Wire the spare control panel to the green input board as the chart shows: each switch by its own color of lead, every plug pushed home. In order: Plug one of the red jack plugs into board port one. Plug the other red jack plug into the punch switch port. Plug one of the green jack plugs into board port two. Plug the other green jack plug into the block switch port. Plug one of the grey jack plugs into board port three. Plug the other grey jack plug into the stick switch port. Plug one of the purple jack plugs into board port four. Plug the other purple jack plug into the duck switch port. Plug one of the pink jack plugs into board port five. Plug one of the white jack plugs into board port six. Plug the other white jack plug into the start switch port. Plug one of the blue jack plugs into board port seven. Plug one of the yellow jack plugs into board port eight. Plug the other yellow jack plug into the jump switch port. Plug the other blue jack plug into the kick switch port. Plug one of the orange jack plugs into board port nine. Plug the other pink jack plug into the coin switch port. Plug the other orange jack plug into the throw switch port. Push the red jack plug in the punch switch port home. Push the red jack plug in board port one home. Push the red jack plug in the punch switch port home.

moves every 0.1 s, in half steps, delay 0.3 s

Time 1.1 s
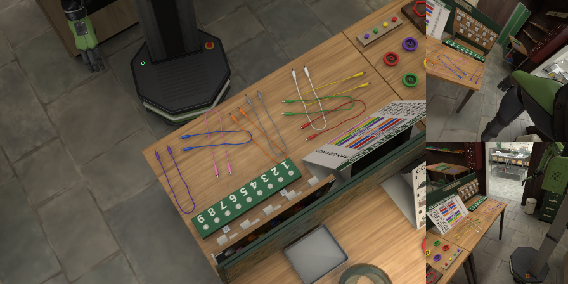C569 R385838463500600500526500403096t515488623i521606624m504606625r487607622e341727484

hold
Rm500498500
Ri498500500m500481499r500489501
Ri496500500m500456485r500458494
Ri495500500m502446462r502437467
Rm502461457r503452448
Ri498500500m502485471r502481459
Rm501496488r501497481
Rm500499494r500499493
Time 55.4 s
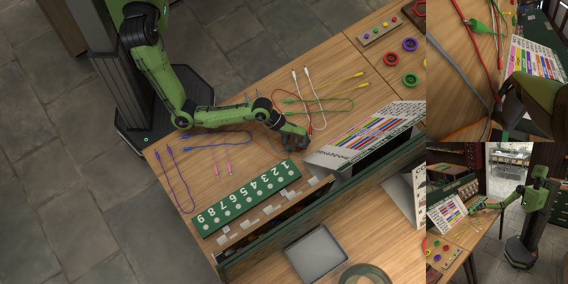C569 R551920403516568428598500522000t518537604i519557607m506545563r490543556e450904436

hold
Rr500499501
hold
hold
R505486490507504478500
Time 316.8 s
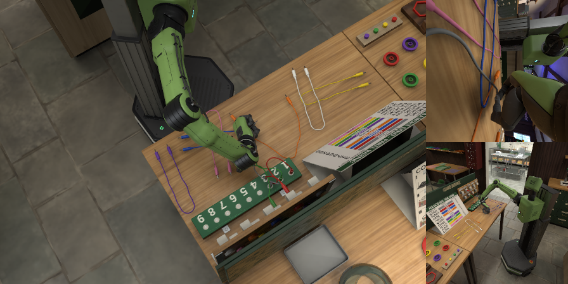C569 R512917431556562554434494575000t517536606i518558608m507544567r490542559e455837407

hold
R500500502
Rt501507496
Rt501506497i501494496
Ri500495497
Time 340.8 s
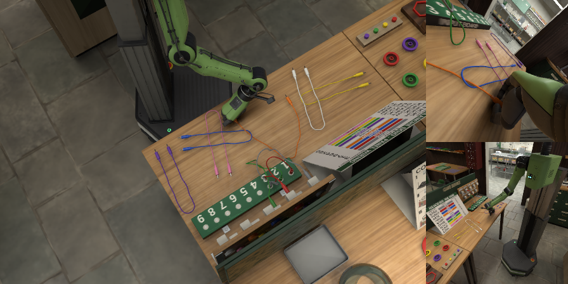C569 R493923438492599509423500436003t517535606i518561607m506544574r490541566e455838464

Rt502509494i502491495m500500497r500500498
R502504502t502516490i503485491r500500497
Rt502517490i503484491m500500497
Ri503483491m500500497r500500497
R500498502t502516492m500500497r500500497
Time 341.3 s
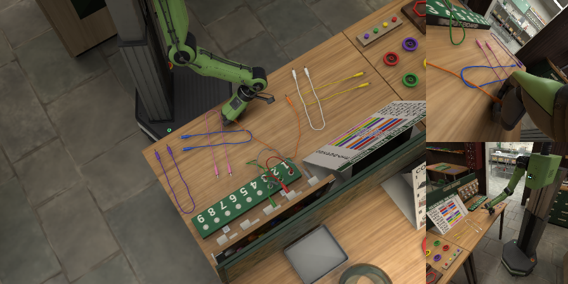C569 R493924438492599509423500436000t518537604i519558606m506544573r490541565e455838464

R500490504m500500497
R500480502498500500500t502516491m500500497r500501497
R500476500
R500480500498498500500t502512493i503486491m500500497r500501497
R500488500t501508496i502490494m500500497
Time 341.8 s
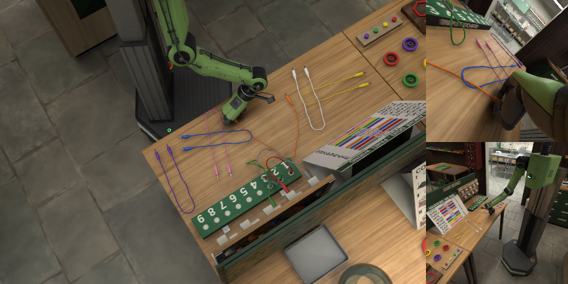C569 R494923438492599509423500436000t517538605i518558607m506544568r490541560e454838464

Rt501505498i501493496m500500497r500501498
Rm500501498r500501498
Rr500501499
hold
R498500496500498500500
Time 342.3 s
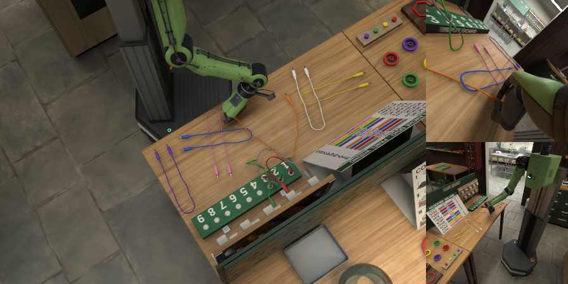C569 R494919438492599507424499435000t517537605i518558607m506544564r490542557e452838463

R493502478504478494500
R489502461507456490500t501509496i502491495
R487498455509442487500t501510496
R489496459507440488500
R493498460507440492500t502510495i502489494
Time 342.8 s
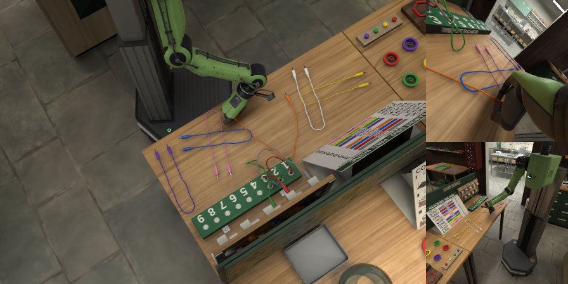C569 R493919436493599508428500431000t517536606i518557607m506545563r490543556e449838461

R497502460506438494500
R501504460504438496500
R500506464502442498500t502511495i501488493
R498514476502464500500t502512494i501488492
R499522492502488500500t502514493i502486491
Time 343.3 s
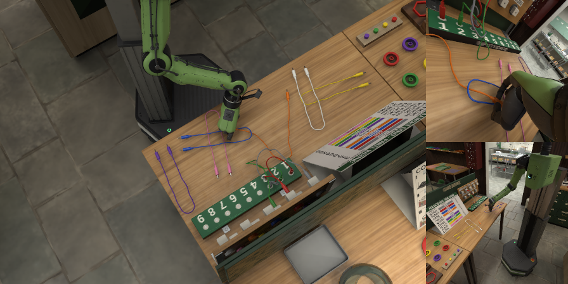C569 R491919425496599512475511404000t518537606i520557607m506545563r490543556e434832452

R502516500
Rt501511494i502489494
Rt501510495i502490495
Rt501512494i502488494
Rt501509495i502491495
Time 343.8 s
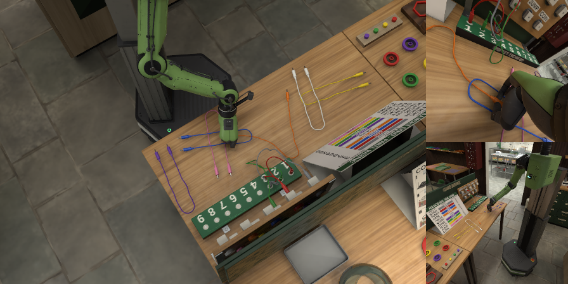C569 R491923420493599513503513401000t518537606i518557607m506545563r490543556e432830449

R500502500500500500500
hold
hold
Rt502510495i502490495
R500498500t501506497i501494496m500500503r500499502
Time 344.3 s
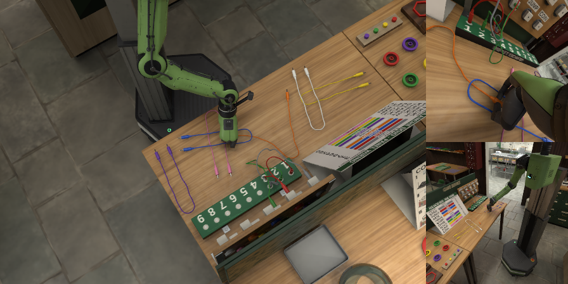C569 R491922420494599513502513401000t517537606i519557608m506545563r490543556e432830449

R500482500498500500500t501499500i500501499m500499506r500499505
R498466500496502502500t500494502i498506500m500499510r500498509
R488460499492504507500t500493502i499506500m500499508r500498508
R472464498493508514500t500494500i499505500m500500505
R452482501492516527500t500498499i499502500
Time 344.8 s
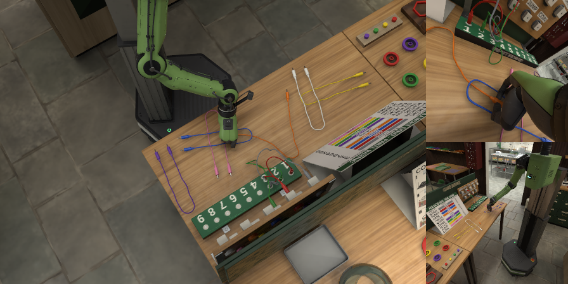C569 R490921420494599512502512401000t517536606i519558608m506544566r490542558e431829448

R434498504494524538500
R427502513495526544500t500501500
R425496519497528548500
R427490525499528548500
R436486530501524546500
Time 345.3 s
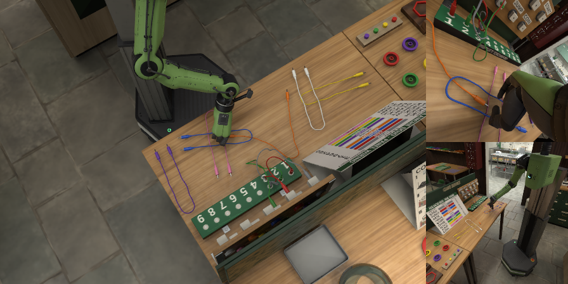C569 R478914420473596508487504401009t518529606i518564608m506544574r490540566e431829448

R461488521500516528500
R486494507501506512500
R498498500
hold
B500500499
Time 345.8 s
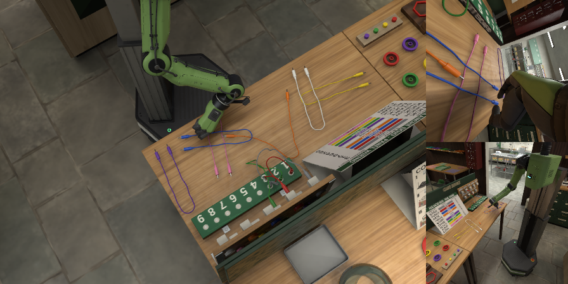C569 R462911427444582516467496406009t518530607i518564608m506544574r490540566e435833453

B500500489
B500500472
R498500498 B500500455
B500500444
B500500440
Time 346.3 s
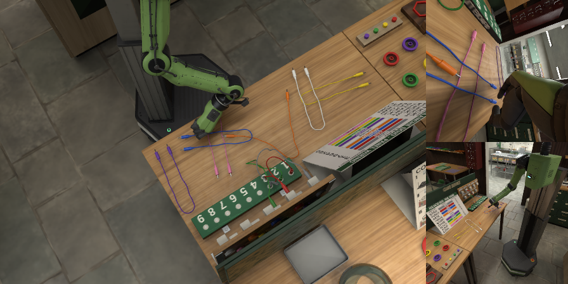C569 R460911426444581517466496406009t518530607i518564608m506544574r490540566e434833453

B500500445
R500500502 B501500457
B501500476
B504500488
R504498500 B513500486
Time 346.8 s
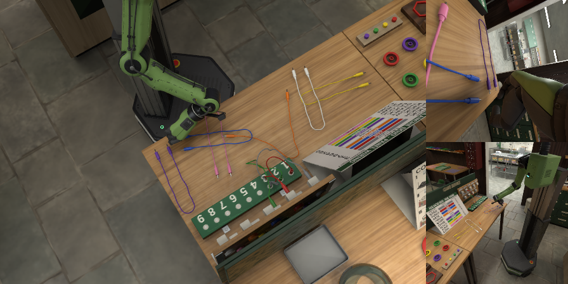C569 R437911422448581528448496415009t518530607i518564608m506544574r490540566e418833453

B526499469
B538498448
R504502498 B547497433
R500502498 B554496425
B558495420
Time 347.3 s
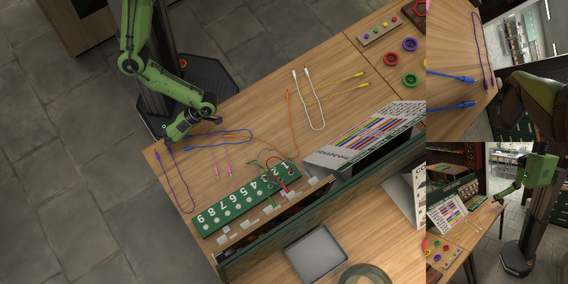C569 R436911420451581531442496419009t518530607i518564608m506544574r490540566e418833453

B558494422
B554495428
B548495439
B538496452
R498500502 B526497468
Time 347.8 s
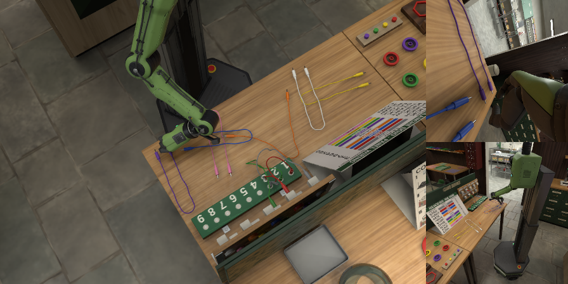C569 R434911413460581543423496436009t518530607i518564608m506544574r490540566e424833450

R498498502 B512498487
R498498502
hold
hold
hold
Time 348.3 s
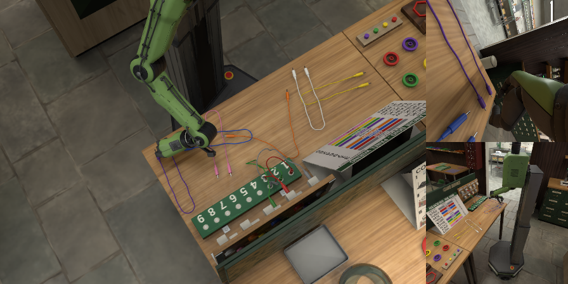C569 R433911409466581548415496447009t518530607i518564608m506544574r490540566e428833447

hold
hold
hold
B500500500
hold
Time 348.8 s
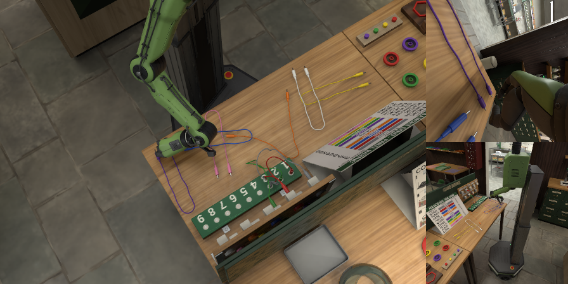C569 R433911409466581548416496447009t518530607i518564608m506544574r490540566e429833446

hold
hold
hold
R500512498512506507500
R500522494523514513500
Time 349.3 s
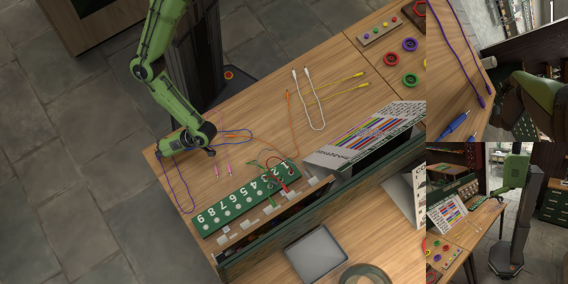C569 R433911409466581548416496447009t518530607i518564608m506544574r490540566e429833446

R504528494527516512500
R502528498525512508500
R500526502514508501500
R498524502504504498500
R498526502500502496500
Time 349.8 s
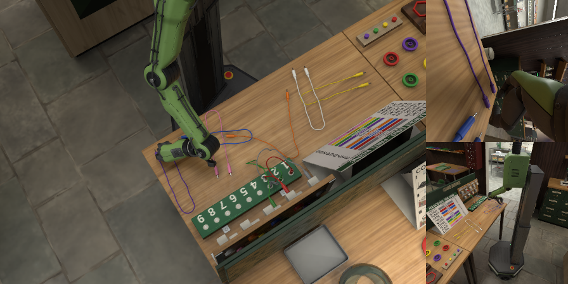C569 R433917409466568565411498455009t518530607i518564608m506544574r490540566e443835439

R500524500498502496500
R502514498
R502506500500500498500
Ri500499500
hold
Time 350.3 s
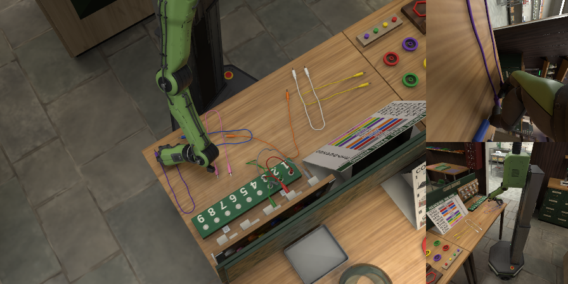C569 R433922410469568567409501457009t517530606i518564607m506544574r490540566e449835436

hold
Ri500499501
hold
Rt501504500i501495500
R502506498
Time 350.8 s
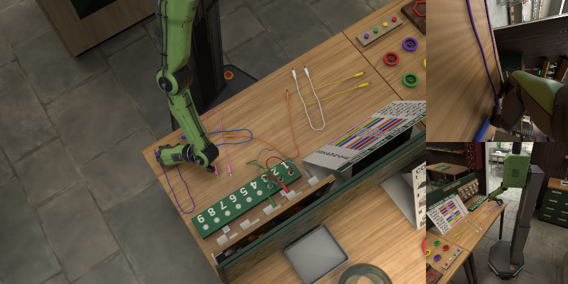C569 R433922410469568567410501457009t517530606i518565607m506544574r490540566e450835436

R504506498
Ri501495500
Rt500502500
Rt500499500
R506506500t500496500i501495500
